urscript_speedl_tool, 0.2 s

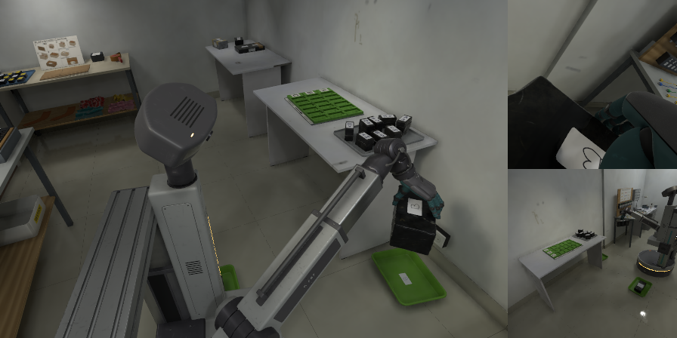R 468 699 741, -1 100 0, 91 0 -40, 93, tips 15 -15 120, 21 108 117, 4 107 122, -13 108 118, -28 97 101. Base. Camera 1587, -4 57 82, 100 8 0

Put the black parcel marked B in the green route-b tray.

speedl(in_tool([-0.001, 0.002, 0.000, 0.00, 0.00, 0.00]), a=5)
rq_move(2)
set_thumb([0.000, 0.000, 0.000])
set_index([0.000, 0.000, 0.000])
set_middle([0.000, 0.000, 0.000])
set_ring([0.000, 0.000, 0.000])
set_little([0.000, 0.000, 0.000])
set_base([0.316, 0.003, 0.42])
